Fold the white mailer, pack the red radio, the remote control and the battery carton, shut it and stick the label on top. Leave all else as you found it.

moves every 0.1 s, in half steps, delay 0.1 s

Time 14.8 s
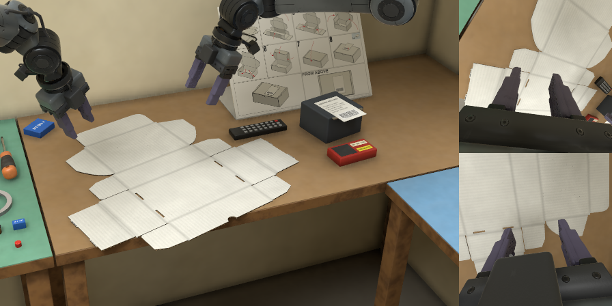C532 R485692616464593490435483574066e582625604 L426691579524593526556464575043e391593500

R432568522498504482500 L477560552473514497500
R430568524498504482500 L473558551477518511500
R432568525499504483500 L473560551483522522500
R430568524499506483500 L472568553495524533500
R437564522499506483500 L470566554506524538500
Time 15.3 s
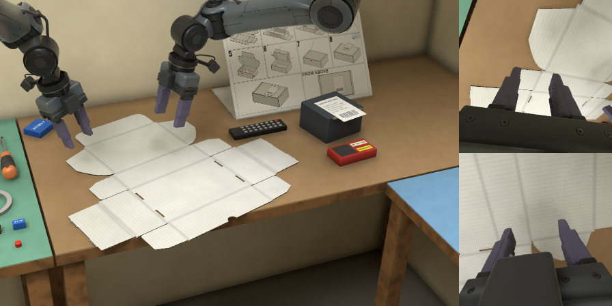C532 R466711622480597489435496576066e552629611 L420708593521598503569483570043e400600532

R462540512501504490500 L480542531506516527500
R489512503501500496500
L499502499
hold
hold
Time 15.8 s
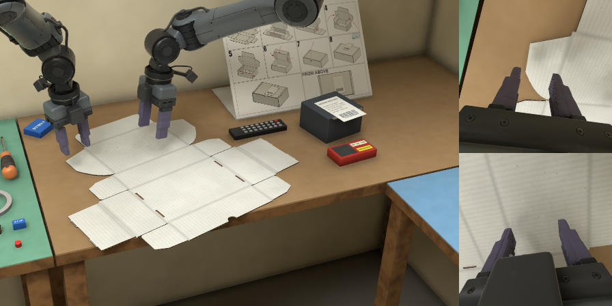C532 R459718624487599489437500577066e543628613 L416716599506600505577492563043e403601537

hold
R500528500 L501512501
R499550499 L501522501
R499542499 L503526500
R500528500 L501524499
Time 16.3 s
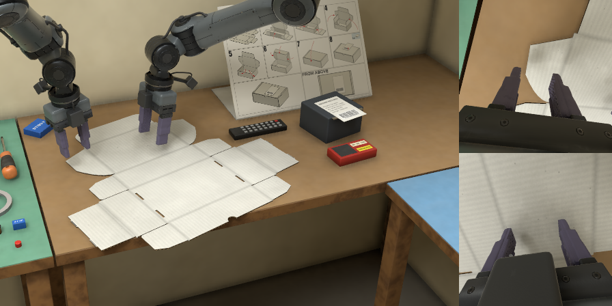C532 R459725624487599489437500577066e539627614 L416719599506600505577492563043e405603538

R500522500 L501524499
R500518500 L500522503
R500518500 L499514501
hold
L497500497
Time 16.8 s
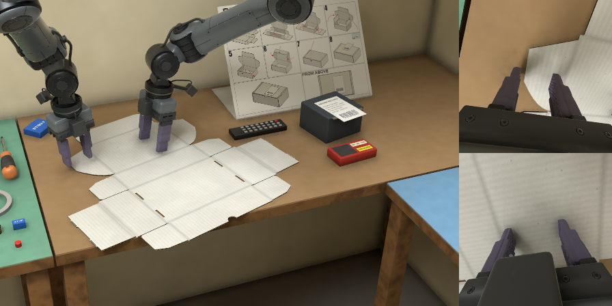C532 R459727624487599489437500577066e538627615 L417724600506600505577492563043e409605540

hold
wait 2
L497498500
hold
L496498499
hold
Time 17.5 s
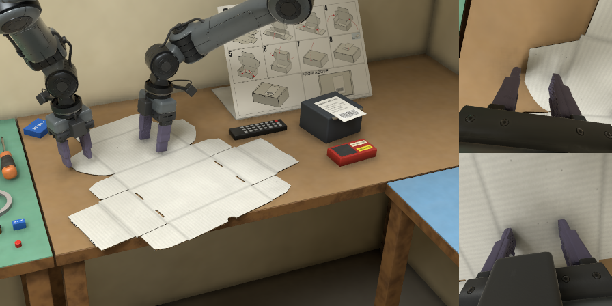C532 R459727624487599489437500577066e538627615 L417724599506600505577492563043e408605540

L497498500
hold
L499506501
R503516497 L499518499
R504516496 L499522499
R505516494 L500516500
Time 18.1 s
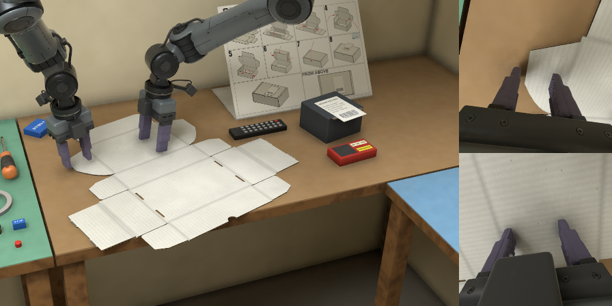C532 R459727624487599489437500577066e538627615 L416727599506600505577492563043e411606542

L506506503
L509502505
L513502509
L516500512
L515500508501500499497
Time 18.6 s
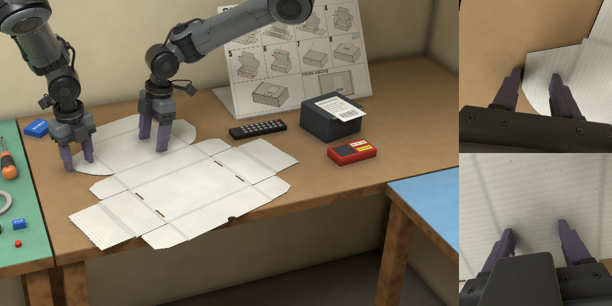C532 R459727624487599489437500577066e539627614 L418728601505600505577493563044e413607544

L510496507
L510492507
L510486507
L512482508
L516478509
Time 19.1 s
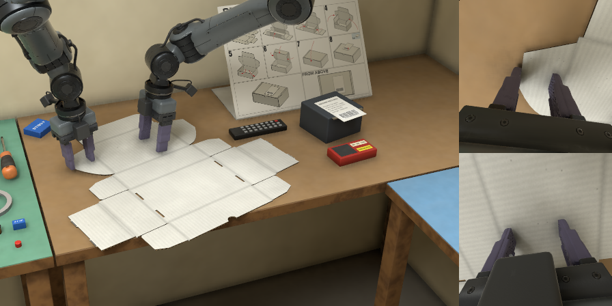C532 R459727624487599490437500577066e539627615 L418726601505600504577494563042e411606543

L519476512
L521474513
L522474514
L525476517
L526480518
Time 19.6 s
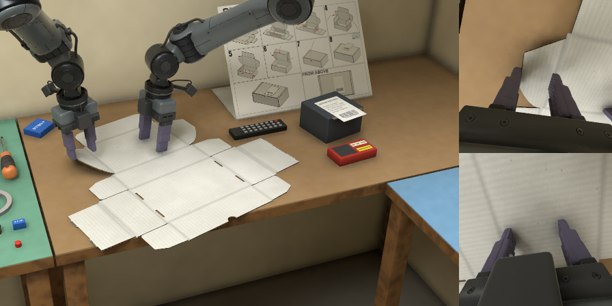C532 R459727624487599490437500577066e539627615 L420719603504600504577494563042e408604542

L529486521
L532492524
L534496525
L538500529
L540504530
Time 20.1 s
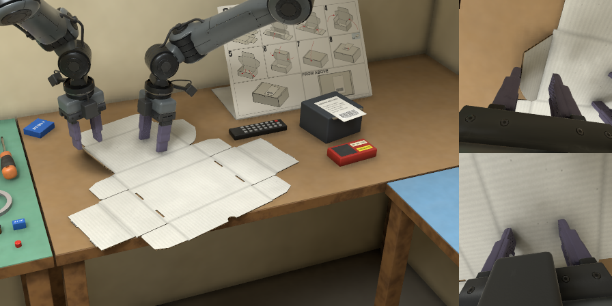C532 R459727624488599490437500577066e539627615 L423715605504600503577496564043e408603544

L535496526
L526476518
R508490488497502503500 L506474500509500490500
R512442484497506506500 L482484481515500484500
R524424468496516513497 L476498473517500478497
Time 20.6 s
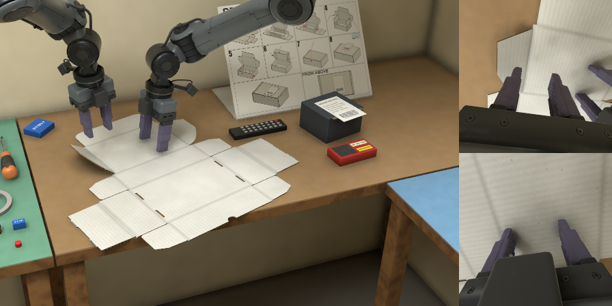C532 R460727624487599489437500578066e540628614 L428710609507600505577491563041e407602543

R554456443494530519500e621512440 L474504472517500478500
R576490421493538523495e639502429 L477504471517500478500
R582502412493542526500 L477504471517500478500
R577502414492542527500 L475504477519500479500
R576500415492540527500 L478504477519500479496
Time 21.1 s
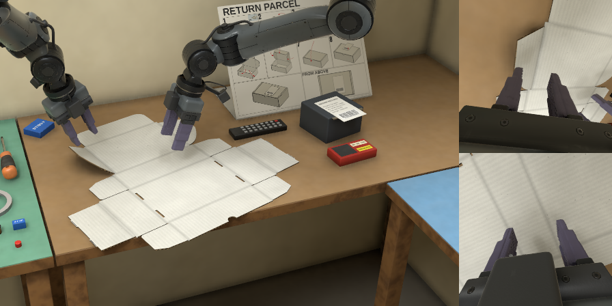C532 R476716605464593491465495594061e579627596 L420710601528593523572464559038e398601523

R579502415493540526496 L482506478519498482495
R579502415493542526500 L486510482520496483500
R574514424494540524500 L492514488522494485500
R563538436495532520500 L498516493522494485500
R543546455495522514500 L500516494522492487500
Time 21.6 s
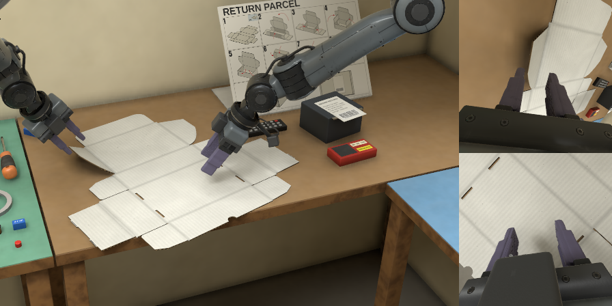C532 R497719583442582503503499600057e599616576 L417712596542581541562441552033e398603514

R517534481499510507500 L500516497522492487500
R504526496 L501516496522492487500
R499522501500500500500 L503516497525492487500
R500518500 L501514496519494490500
hold
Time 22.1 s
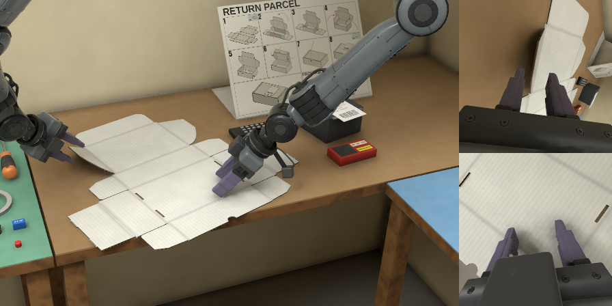C532 R501726579438578506510500600057e597617574 L418717595547565560551425542033e404609511

hold
hold
L500500497
L507510507500500500497
L517526523500500500497
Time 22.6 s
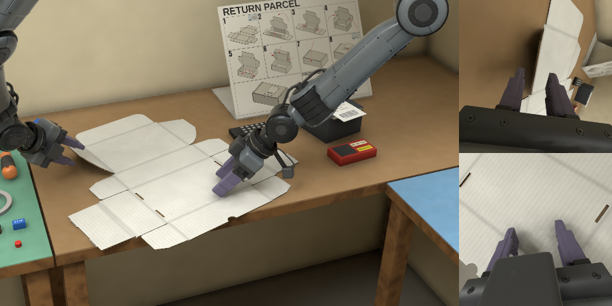C532 R501726579438578506510500600057e597617574 L418718595547563561550423540033e405610512

L524532533
L521524530
L514514518499500501470
L506506508
hold
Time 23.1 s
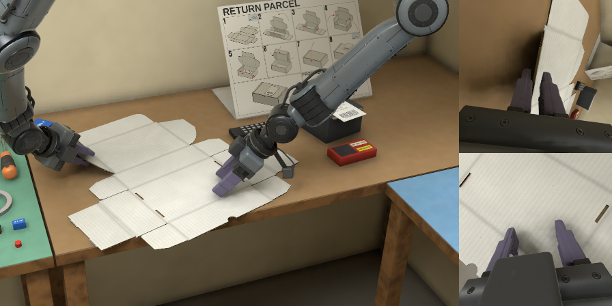C532 R501726579438578506510500600057e597617574 L423723602548563561550424541007e411614521

L501498501
hold
hold
hold
L504486498505504507506
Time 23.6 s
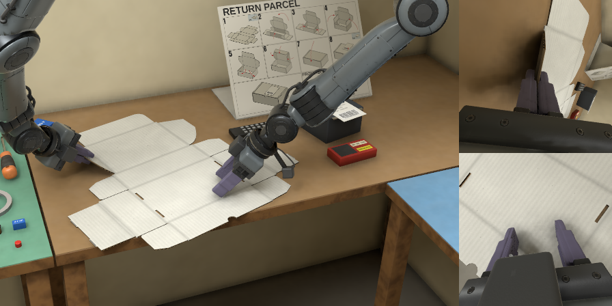C532 R501726579438578506510500600057e597617574 L423723602547564561550424541006e411614520

L507468495508508518500
L512450487510512528500
L517438478512518535500
L525430466516516542500
L532428459517514544500
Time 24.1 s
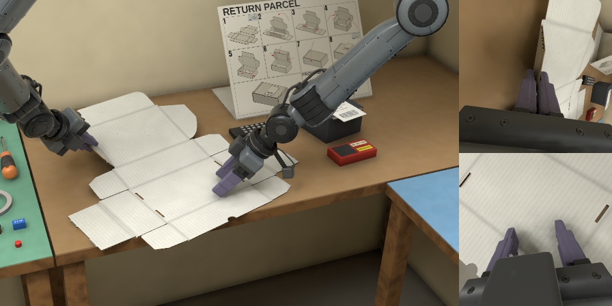C532 R501726579438578506510500600057e597617574 L427711599536568564571435529007e404609505

L538432451519516541500e479462425
L541442448525516538500e489468431
L545454441525514538500
L549464436522512538500
L552476433522510538500
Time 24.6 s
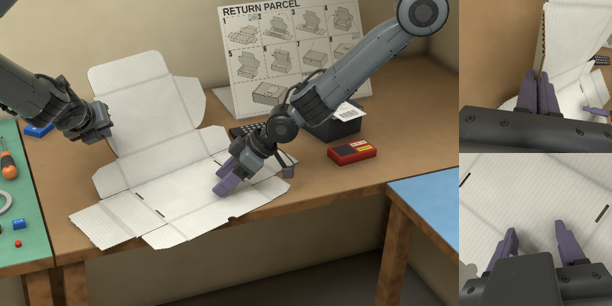C532 R501726579438578506510500600057e597617574 L438696585518565574594465508006e400600484

L553488432522510541500
L553502432521506543500
L552512433519504541500
L550524438518502540500
L546532442518498537500
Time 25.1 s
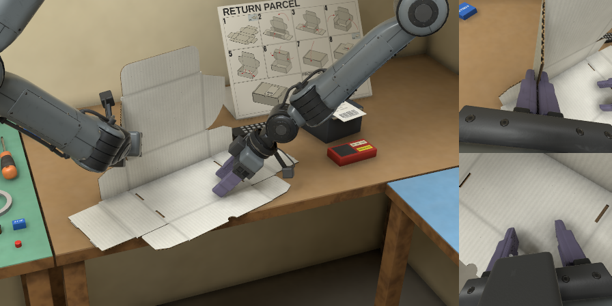C532 R501726579438578506509500600057e597617574 L453696565496552586600508499006e415607471

L541536451516496533500
L535536458514496529500
L527536470511496526500
L519530479508498518500
L504506501499500499500
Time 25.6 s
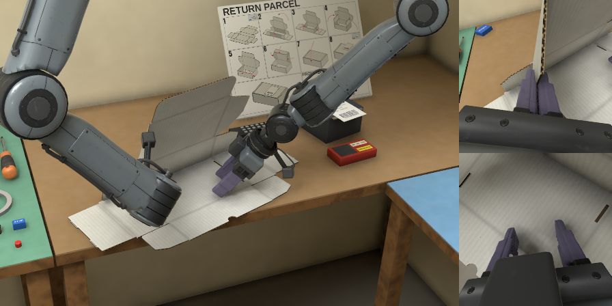C532 R501726579438578506509500600057e597617574 L460703555481537591594532506006e432617471

L486482525488504481500
L466464550481508464500
L454456566479510452500
L446462578479508446500
L444476581477502447500
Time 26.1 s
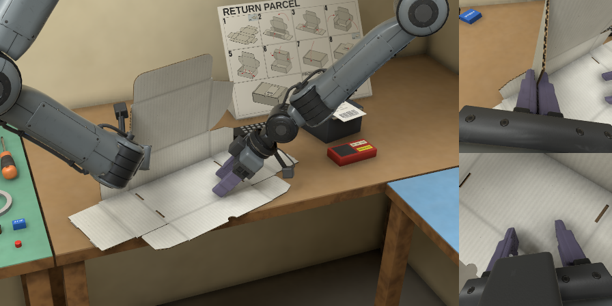C532 R501726579438578506510500600057e597617574 L452696566497553585600505500006e417609471

L445490577477498450500
L449500569481496456500e452476548
L467504543487496472500
hold
hold
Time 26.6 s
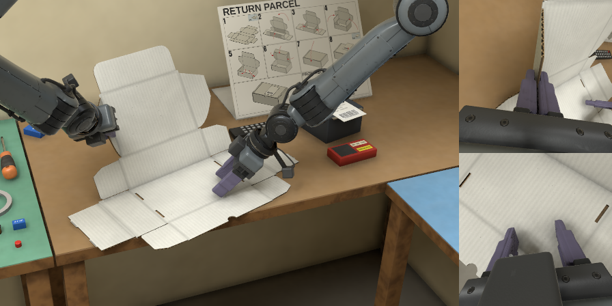C532 R501726579438578506510500600057e597617574 L440694582517564575595470505006e401599480

hold
hold
L496504504499500499522
L493502505498500496526
L492490490
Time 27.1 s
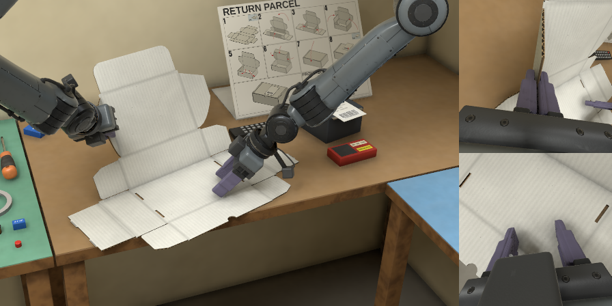C532 R501726579438578506510500600057e597617574 L440695583518564575595468505009e401599481

L490478475499500499528
L491474468
L492472464499498499510
L496462448492488490500
L502458435483476480500
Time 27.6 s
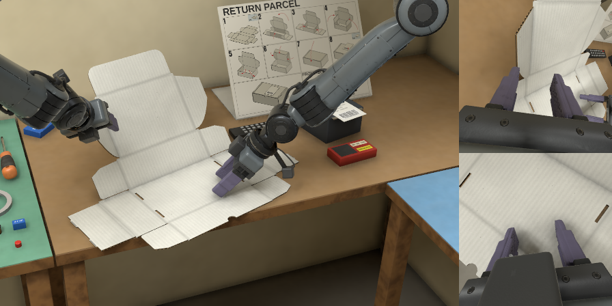C532 R501726579438578506510500600057e597617574 L438688575517565574594466507047e399593475

L517476445476462467500
L529498464469452459503
L537506474468450455500
L537508477468448455500
L539512481466448457500
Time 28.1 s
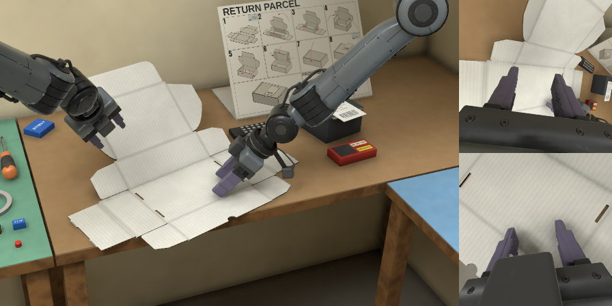C532 R501726579438578506510500600057e597617574 L446685562515578560560444557050e399587468

L542514486465448458500
L545516498464444459500
L547520510464442462500
L550530531464440468500
L554538548465438474500e533580578
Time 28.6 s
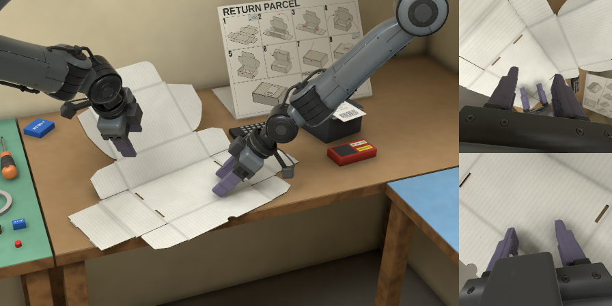C532 R501726579438578506510500600057e597617574 L457689563519588543506455589050e401595473

L557540559462438477500
L556540564461438478500
L560542565461436478500
R501508499500500497497 L557546559465442479500
R504476493502494491500 L536564535477464487500
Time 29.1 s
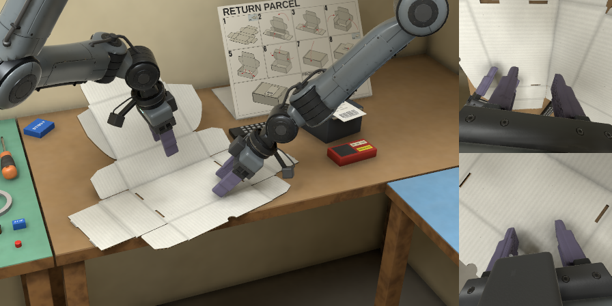C532 R501726579438578506510500600057e597617574 L473701580520596522445492583050e416618496

R508442483506484484494 L512584511
R514450464510470474500 L501594499
R520482454514458464493 L497590497
R523502451518454459500 L496560499
R523506448519452458497 L496530499
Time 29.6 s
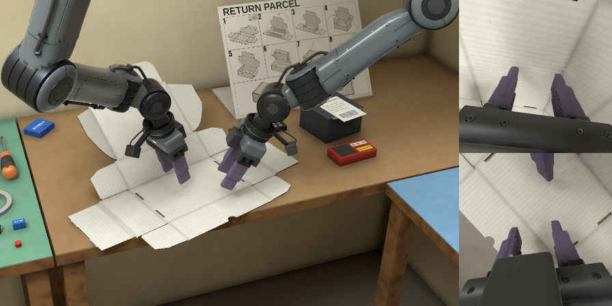C532 R505718569461592500478490597048e600615575 L477724583522596517437501578050e428625508

R523504448519452458500 L497516497
R524508452518454459500 L499514499
R522528461514460464500 L501514501
R515544471511468472500 L500514500
R509532487506482484500 L500516500
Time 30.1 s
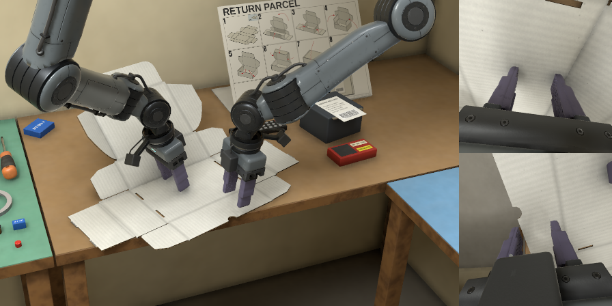C532 R511722558491599504441491581045e590621575 L476727583522596517437500578050e429625509

R504510498503494494497
R503500503501500499500
R501500501
hold
hold
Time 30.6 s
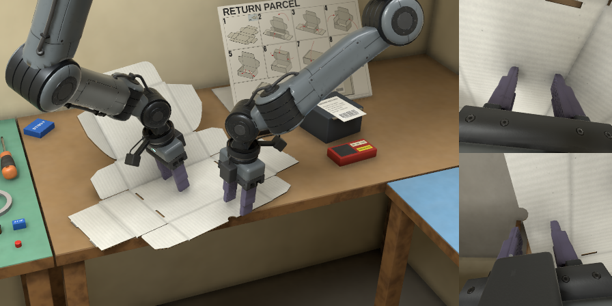C532 R511725557495600506437492577042e585624575 L476727583521596517437500578050e429625509

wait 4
R503500503
hold
hold
hold
R503510503 L501514499
R503520503 L501514496
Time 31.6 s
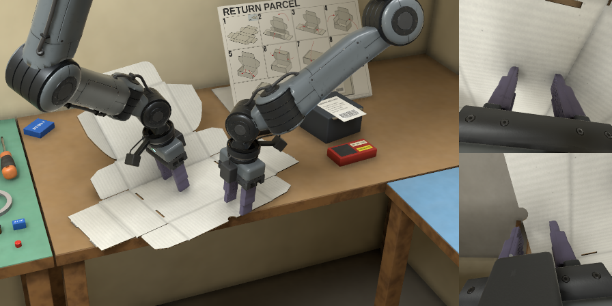C532 R511725557495600506437492577042e585624575 L476727583521596517437500578050e429625509

R501518501 L501514493
R499510501 L502514491
R496504504
R492502509 L504514490
R492500512
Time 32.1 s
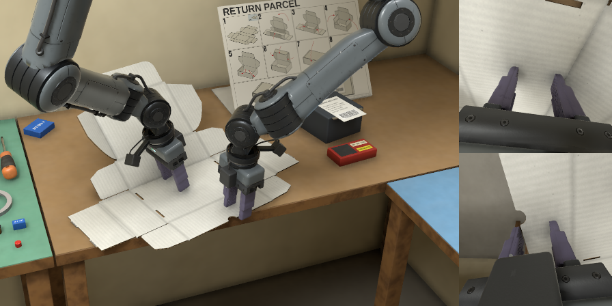C532 R511728558495600506437492577042e583624575 L476727583521596518437500578050e429625508

R488498516
R488496516
R487494515 L504516490500500500503
R488488513 L504516490500500500503
R486480512
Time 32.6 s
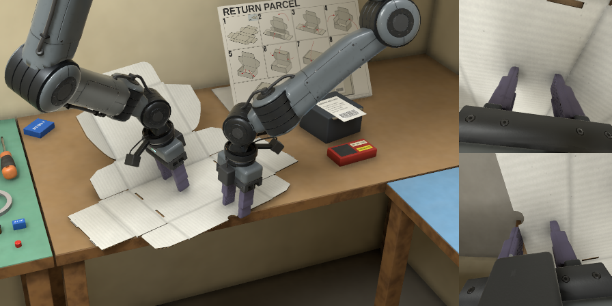C532 R511728559496600505437494577043e583624575 L476727583521596518437500578049e429625508

R487476515
R485472516
R483470519
R480468520
R477470522
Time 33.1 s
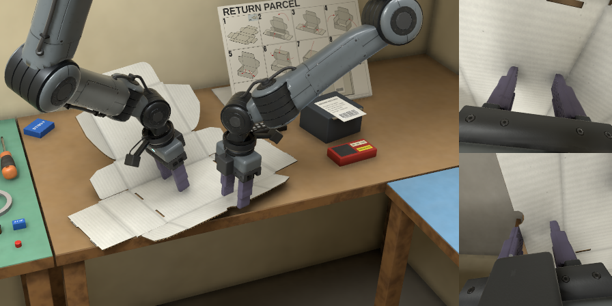C532 R510721560497600505436494577043e585624578 L476727583521596518437499577051e429625508

R474474525
R475478528
R472484531
R469490534
R469494537
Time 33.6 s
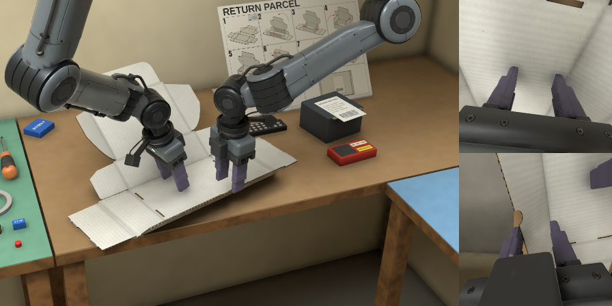C532 R505714565497600505436494577043e584625582 L476727583521596518437499577051e429625508

R475496531
R484496521504500504479
R510480492512500511500e505500518
R539466460519502517468e517494518
R559482446522502517500
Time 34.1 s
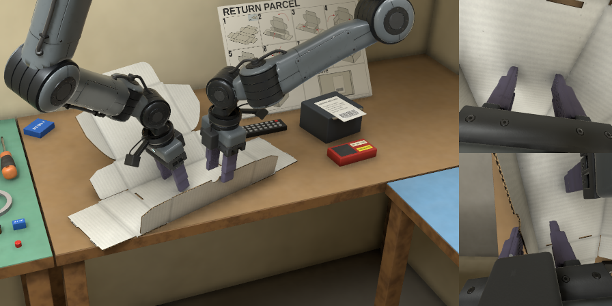C532 R502711569492599509437488577042e583626584 L476727583522596518437500577051e429625508

R558506447521500516467
R555522450521500516500
R547524456519500515500
R528514472512500508500
R509504490
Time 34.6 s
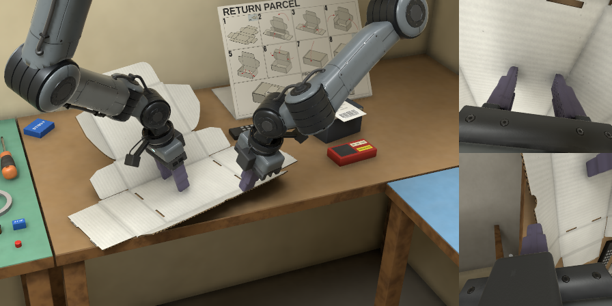C532 R516712556477593528441464572000e588623579 L476727583521596518437500577051e429625508

hold
R503502500500500500500
hold
hold
hold
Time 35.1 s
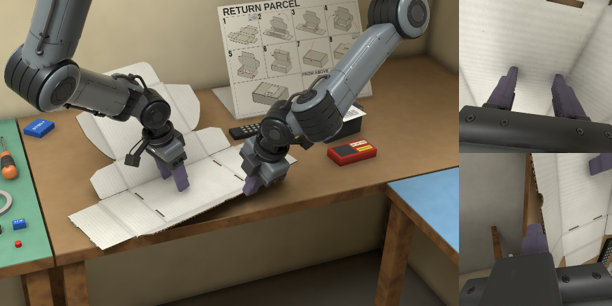C532 R517713555476592530442462572000e588623578 L476727583521596518437500577051e429625508

hold
R503500497
R504500496
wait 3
R503526497506500505500
R500546500512500511500
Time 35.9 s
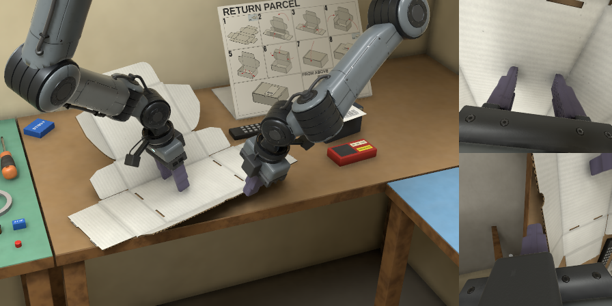C532 R517714554475592530442461571000e588623578 L476727583521596518437500577051e429625508

R480538525509500508500
R459516552504500504500
R456488555503500503500e486512536
R464468546
R466470544
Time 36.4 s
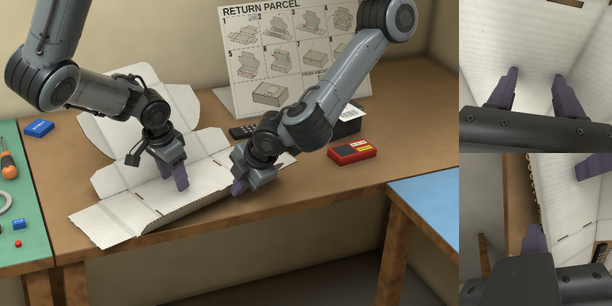C532 R509717565470588536444453568000e583625582 L476727583521596518437500577051e429625508

R464482546
R466494544
R470504540
R472512534
R479514527
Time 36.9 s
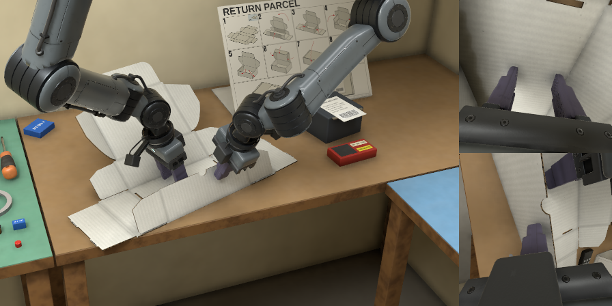C532 R500717576471589536444453569000e580627587 L476727583521596518437499577051e429625508

R500498500
R524482473
R540486453
R549498445501498499500
R566506444503492500500
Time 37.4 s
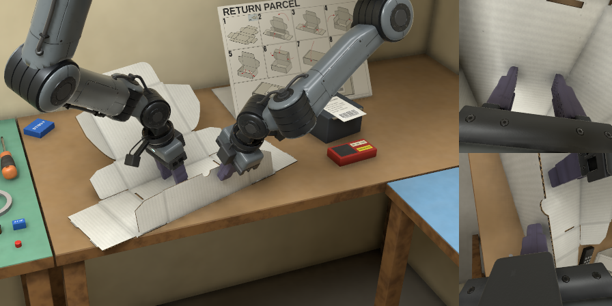C532 R505715570470588536444453568000e582626585 L476727583521596518437500577051e429625508

R582508450503480500500e539484505
R576504485507460501500
R554498521511440502500
R545498537514432502500
R543498536514430502500
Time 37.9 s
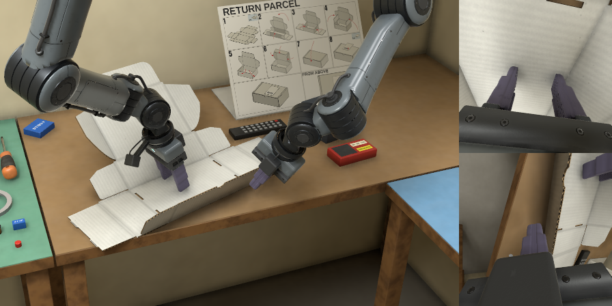C532 R522716567457585530425448540000e593621592 L476727583521596518437500577051e429625508

R543496536513430504500
R543496539513430504500
R543498536514430502500e511456599
R544498534514432502500
R546498536511432502500
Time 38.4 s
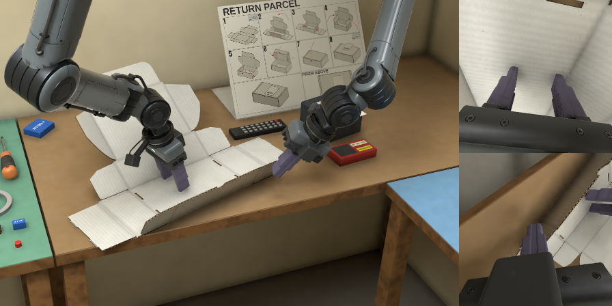C532 R534715578442581504421445472000e601608624 L476727583521596518437500577051e429625508

R546498533511436502500
R528500520507460501500
R510500504
hold
R501500499500500500500
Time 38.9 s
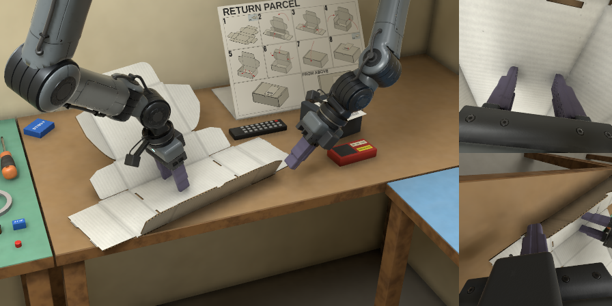C532 R540714583442581491434447446000e601601634 L476727583521596518437500577051e429625508

hold
R499506499
R479532500
R458552502500498500500
R454528518494494500500
R464492540489494501500
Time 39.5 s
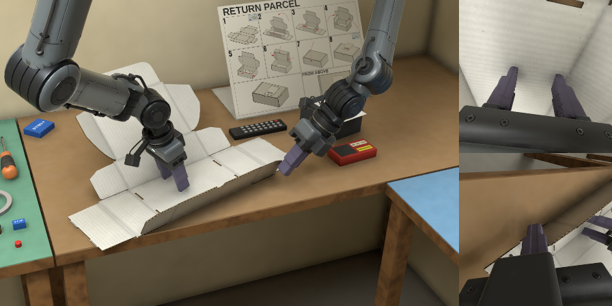C532 R534722584442581489435446446000e596606633 L476727583522596518437500577051e429625508

R464480546487494502500
R457482534486494501500
R451484518484492499500
R449488508486492501500
R450490496486492501500
